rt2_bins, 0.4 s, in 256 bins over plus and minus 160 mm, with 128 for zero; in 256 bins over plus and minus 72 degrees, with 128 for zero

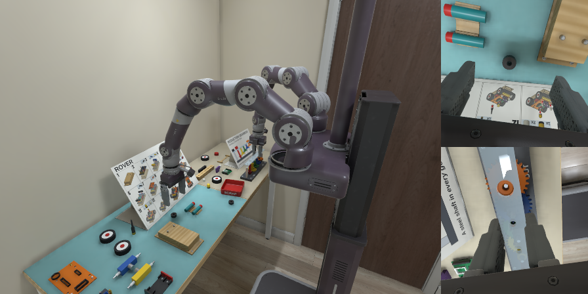R 374 -389 104, 0 0 -100, -100 0 0, 27. L 510 234 123, 0 0 -100, 1 100 0, 90. Base. Camera -65 839 684, 46 -80 -38, -87 -49 -1

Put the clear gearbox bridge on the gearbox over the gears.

0 128 129 121 129 128 128 255 128 128 128 128 128 128 10 128 128 128
